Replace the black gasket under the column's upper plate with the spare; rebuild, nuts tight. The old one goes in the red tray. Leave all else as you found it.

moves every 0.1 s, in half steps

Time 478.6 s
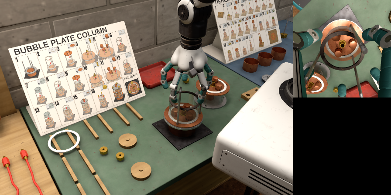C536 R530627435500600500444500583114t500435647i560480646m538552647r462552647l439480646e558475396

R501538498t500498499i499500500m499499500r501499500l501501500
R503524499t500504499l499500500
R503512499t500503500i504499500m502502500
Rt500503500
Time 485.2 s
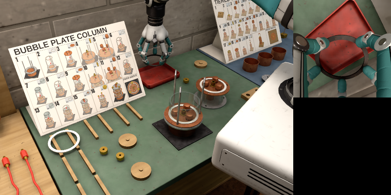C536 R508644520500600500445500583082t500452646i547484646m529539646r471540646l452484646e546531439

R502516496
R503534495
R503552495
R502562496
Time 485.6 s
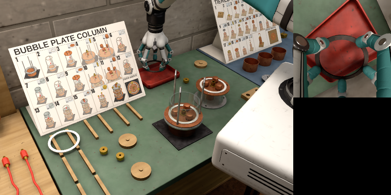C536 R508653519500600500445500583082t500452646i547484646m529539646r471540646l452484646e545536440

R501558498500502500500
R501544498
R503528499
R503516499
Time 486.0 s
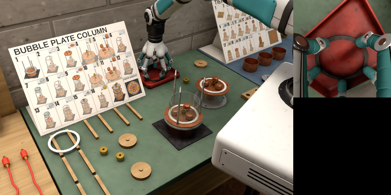C536 R508662520500600500445500584082t500452646i547484646m529539646r471540646l452484646e545545441

R501508498
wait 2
R501498498m496495499
R501496498t500501500i495502500m498497500r502497500l505502500
Rt500497500i500501500m501501500r500501500l501500500
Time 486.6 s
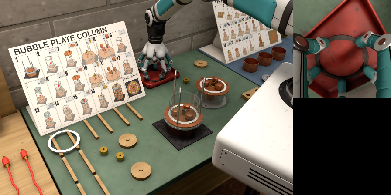C536 R508663520500600500445500584081t500452647i547484647m529539646r471540646l452484647e545545441

Rt500494500i504499500m503504500r498504500l497499500
Rm503505500r497504500l496499500
Rm503505500
Rm502505500l498500500
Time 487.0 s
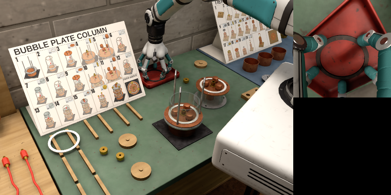C536 R508663520500600500445500584091t500446646i551483646m531542646r469543646l449483647e545545441

R501496498
R502480496m502504500
R503460495
R506436485m500500501
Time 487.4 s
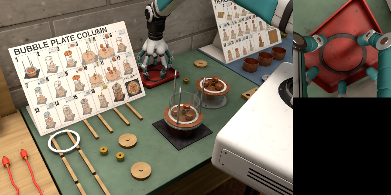C536 R508657519500600500445500584094t500446646i551483646m533546646r468543646l448484647e545541441

R513420471m499498500
R523420447500496500500
R534434427500494500500
R539452412500492500500
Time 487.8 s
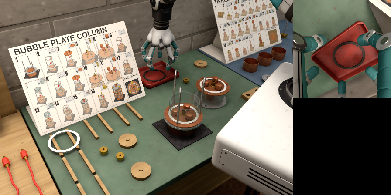C536 R514642507500600501443499582092t500446646i551483646m532544646r468543646l448484647e548518435

R538468405498492499500
R524476398498494499500
R505482396498494499500
R475488401498492499500
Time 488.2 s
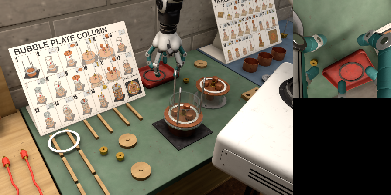C536 R517637485500600501439499579092t500446646i551483646m532544646r468543646l448484647e550500425

R450494411498492499500
R431498421498494499500
R419502431498494499500
R415504433497492501500
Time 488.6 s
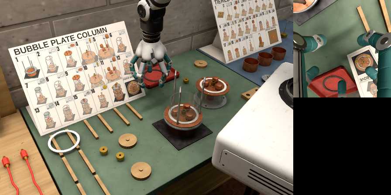C536 R501637468501600500434500576092t500446646i551483646m532544646r468543646l448484647e542496416

R414504435499492502500
R416502436499494502500
R416502436499494502500
R416502436500492500500
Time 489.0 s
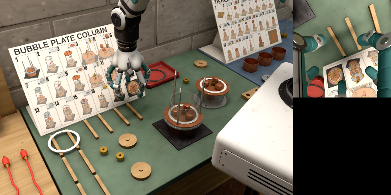C536 R484638455500600500431500572092t500446646i551483646m532544646r468543646l448484647e532498410

R416502436500492500500
R416504436499492502500
R416504436499492502500
R416506436499494502500
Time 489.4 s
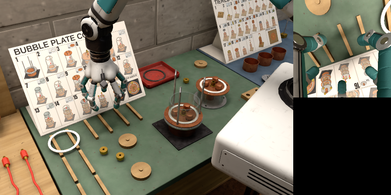C536 R463640439501600500426500568092t500446646i551483646m532544646r468543646l448484647e522502402

R416508436499494502500
R418512437499492502500
R420516438499492502500
R421520440499494502500
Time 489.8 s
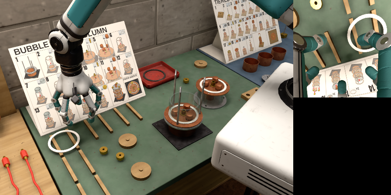C536 R444643425500600500423500564092t500446646i551483646m532544646r468543646l448484647e513509395

R426522443
R444520455
R464514470
R482504486
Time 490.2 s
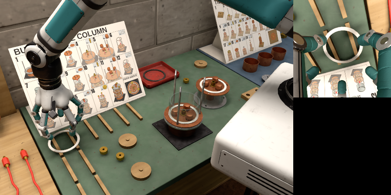C536 R433647417500600500423500563092t500446646i551483646m532544646r468543646l448484647e506518390

hold
hold
R502498501500498500500
hold
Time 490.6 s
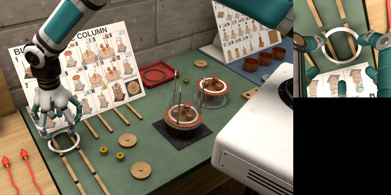C536 R432647417500600500422500563092t500446646i551483646m532544646r468543646l448484647e506519390

R503498499
hold
hold
R504496502
R505496503
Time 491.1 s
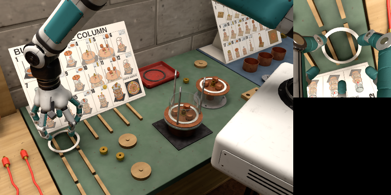C536 R432647417500600500422500563092t500446646i551483646m532544646r468543646l448484647e506518390

hold
hold
hold
R503506499t500496500i504499500m502502500r498503500l497499500
R504516500t500493500i507498500m504505500r496506500l494498500
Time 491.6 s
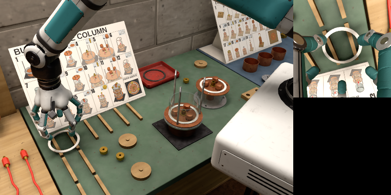C536 R433648417500600500422500563093t500445646i552483646m532544646r468544646l448483647e506519390

R505528498t500492500i508497500m505506500r495507500l492497500
R504534497
R504536497502500501500i503499500m502503500
R503532499
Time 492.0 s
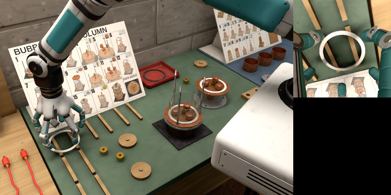C536 R433654417500600500422500563108t500438647i559481646m536550646r464550646l441481647e504523390

R503528499
R502522501
R504516500
R504510500
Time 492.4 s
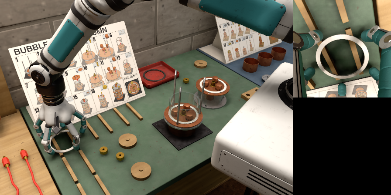C536 R433661417500600500422500563109t500438646i559481646m537551646r463551646l440481647e503527391

hold
R502500501
hold
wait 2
Rt500504500i496501500m498497500r502497500l504501500
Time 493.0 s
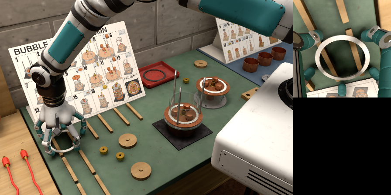C536 R433661417500600500422500563109t500438646i559481646m537550646r463551646l440481647e502528391

Rt500505500i495502500m497496500r503496500l505502500
Rt500505500m497496500r503496500
Rt500505500i495502500m497496500r503496500l505502500
Rt500505500i495502500m497496500r503496500l505501500
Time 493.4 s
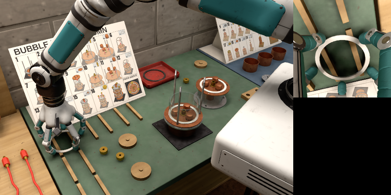C536 R433661417500600500422500563097t500444647i554483646m534546646r466546646l446483647e502528391

Rt500505500i495501500m497496500r503496500l505501500
Rt500505500i495501500m497496500r503496500l505501500
Rt500499500i500499500m499500500r500500501l501500500
Rt500503500i496502500m497496500r503496500l504502500
Rt500505499i492503499m495493499r505493499l508503499
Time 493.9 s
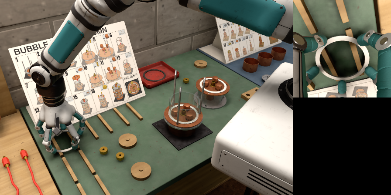C536 R433661417500600501422500563090t500447647i550484647m531543646r468543647l450484647e502528391

hold
Rt500507499i491503499m495493499r505493499l509503499
Rm496494499r505494499
hold
hold
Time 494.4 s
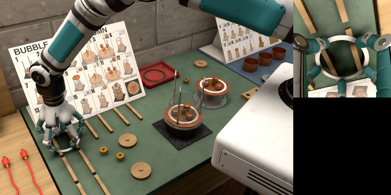C536 R433661417500600500422500563082t500453646i547485646m529540646r470541646l452484646e502528391

R504492500
R505480498
R509452500499502502500
R517428502500504500500
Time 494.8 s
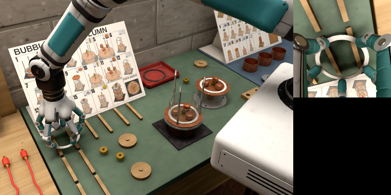C536 R434654417499600500423499563082t500453646i547484646m530540646r471540646l453484647e504523390

R537414508500506500500
R557412512500506500500
R576420515500508500500
R589432515498508499500
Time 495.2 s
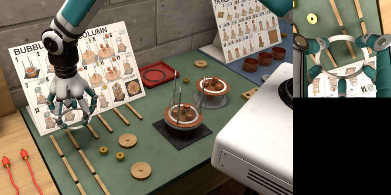C536 R445638419499600501426499567082t500453646i547484646m530540646r471540646l453484647e513505390

R596442519498508499500
R598446520499508497500
R598448520501508498500
R599446518501508498500
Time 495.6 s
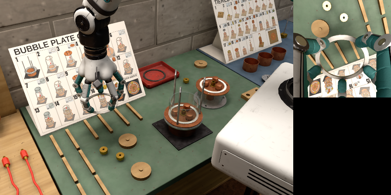C536 R465627423499600500430499571082t500453646i547484646m530540646r471540646l453484647e528489390

R599446518498508499500
R599448518498508499500
R599448518501508498500
R598448520501506498500
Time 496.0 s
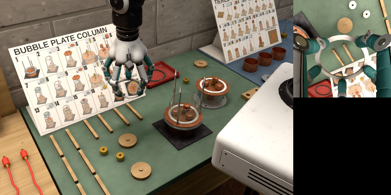C536 R489614427499600500435499576082t500453646i547484647m530540646r471540646l453484647e544477387

R598446520499508497500
R598446520499508497500
R599448518501508498500
R599450518500508500500
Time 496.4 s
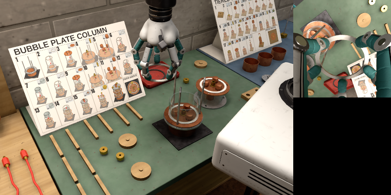C536 R510603431499600500439499579082t500453646i547484647m530540646r471540646l453484647e561469381

R601460519500508500500
R598478520499508497500
R578516516499506497500
R548550512501504498500
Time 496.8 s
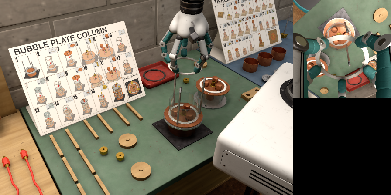C536 R528600434499600500443500582082t500453646i547484647m530540646r471540646l453484647e571466376

R523554508
R508540502
R503518499
R503504499
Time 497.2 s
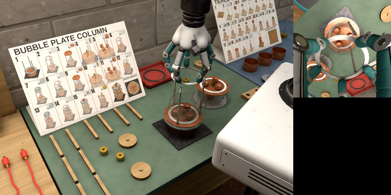C536 R530609435500600500444500583082t500453646i547484647m530540646r471540646l453484647e568468382

hold
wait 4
R500500500
hold
hold
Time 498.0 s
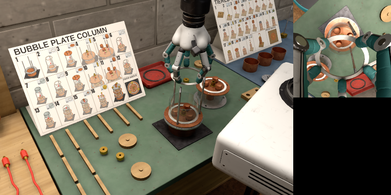C536 R530609435500600500444500583082t500453646i547484647m530540646r471540646l453484647e568468382

hold
R502506501
R502514501
R502516501
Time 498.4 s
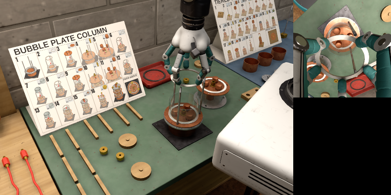C536 R530612435500600500444499583082t500453646i547484647m530540646r471540646l453484647e567468383

R502516501
R503518499
R503520499500502500500
R503530499
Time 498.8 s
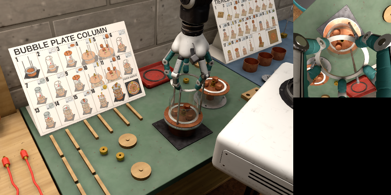C536 R530616435500600500444500583082t500453646i547484647m530540646r471540646l453484647e564470387

R500540500
R500548500
R503550499
R503548499
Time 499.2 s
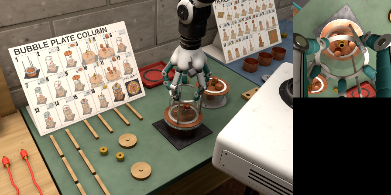C536 R530627435500600500445500583082t500453646i547484647m530540646r471540646l453484647e559474395

R503542499
R503530499
R503518499
hold
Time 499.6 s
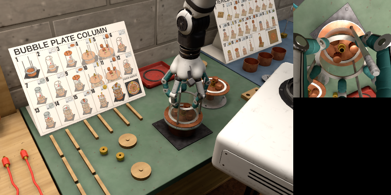C536 R530633435500600500445500583082t500453646i547484647m530540646r471540646l453484647e555478400

R503502499
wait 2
R503500499t500500501i496502500m497497500r502497500l504502500
Rt500487502i509498502m505509502r494508502l491498502
Rt500472501i524493501m514521501r485521501l476493501
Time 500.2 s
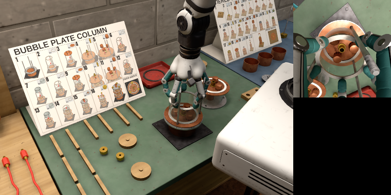C536 R530633435500600500444500583091t500446648i550484648m531543647r469543648l450484648e555478400

Rt500469500i530491500m518525500r482525500l471491500
Ri524492498l477492498
Ri511496498l489496498
Rt500497499
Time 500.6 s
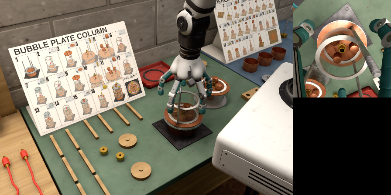C536 R530633435500600500445500583144t500420647i576475647m547564647r453565647l424475647e555478400

R501494498
R501482498
R503466499
R503448499
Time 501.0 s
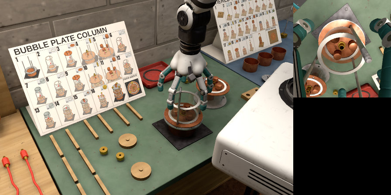C536 R530628435500600500445500583146t500419646i577475647m548565647r453565647l423475647e557476397

R503434499
R503428499
R502428501
R506424505
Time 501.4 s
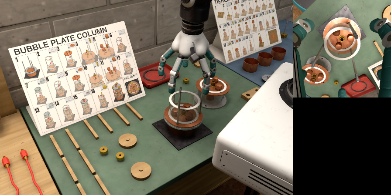C536 R530612435500600500445499583146t500419646i577475647m548565647r453565647l423475647e565469386

R514420516
R531436539
R548460559
R557492573
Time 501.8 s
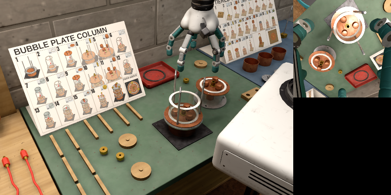C536 R536601443499600500445499583146t500419646i577475647m548565647r453565647l423475647e572467380

R560518579
R560532579
R561534577
R560536574
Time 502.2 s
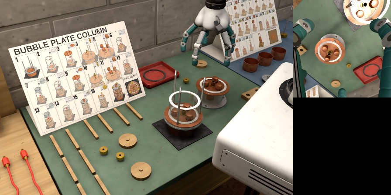C536 R551607462499600499445500583146t500419646i577475647m548565647r453565647l423475647e572471393

R558542571
R553556564
R544570554
R531580539
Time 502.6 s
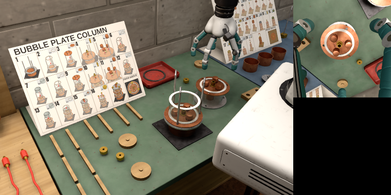C536 R561620475499600499445500583146t500419646i577475647m548565647r453565647l423475647e573479409

R517584523
R509570509
R503548499
R501522498
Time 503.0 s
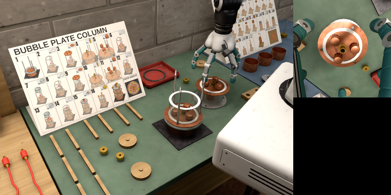C536 R563634478500600500445500583146t500419646i577475647m548565647r453565647l423475647e573487420

hold
hold
R499498497500498500500
hold
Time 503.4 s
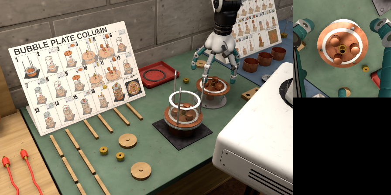C536 R563634478500600500444500583146t500419646i577475647m548565647r453565647l423475647e572488421

hold
hold
hold
R502498496
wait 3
R501512498
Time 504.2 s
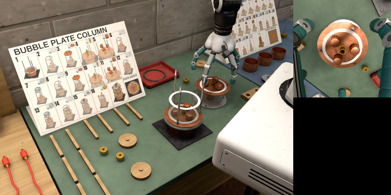C536 R563634477500600500444500583146t500419646i577475647m548565647r453565647l423475647e572488420

R501528498
R501546498
R501556498
R500552496
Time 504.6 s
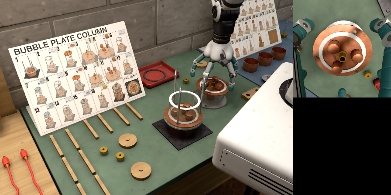C536 R563644477500600500444500583146t500419646i577475647m548565647r453565647l423475647e571493426

R501542498
R501530498
R502520496
hold
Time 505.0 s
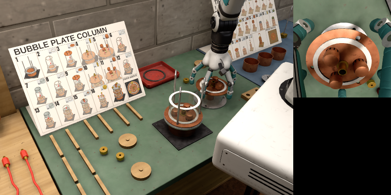C536 R563651477500600500444500583146t500419646i577475647m548565647r453565647l423475647e571498430

R501502498
hold
hold
hold
R501496498
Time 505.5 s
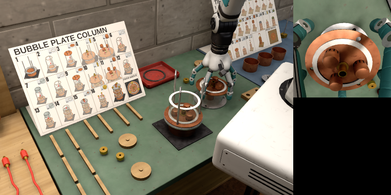C536 R563652477500600500444500583146t500419646i577475647m548565647r453565647l423475647e571499431

hold
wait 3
Rt500505500i497501500m498498500r502498500l503501500
Rt500506500i495502500m497497500r502496500l505502500
Rm497497500r502496500
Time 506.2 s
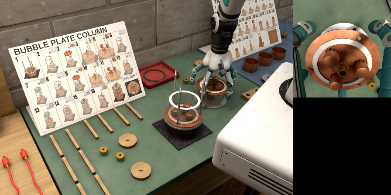C536 R563651477500600500444500583137t500424646i573476647m545562647r455562647l427476647e571499430

Ri495502500m497496500r502496500l505502500
Rt500502500i495502500m497496500r503497500l505502500
Ri495502500m497496500r503497500l505502500
Rt500502500i495502500m497496500r503497500l505501500
Rt500503500i495501500m497496500r503496500l505501500
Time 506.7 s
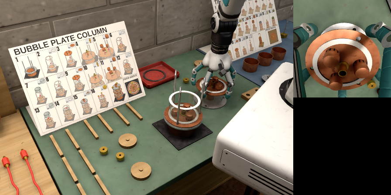C536 R563651477500600500444500583130t500426647i568478647m542559647r457559647l432478647e571499430

Rt500503500i495501500m501500500l505501500
Rt500504500i499500500m501501500r499500500l501500500
Rt500504500r499501500
Rt500504500
Rt500501500
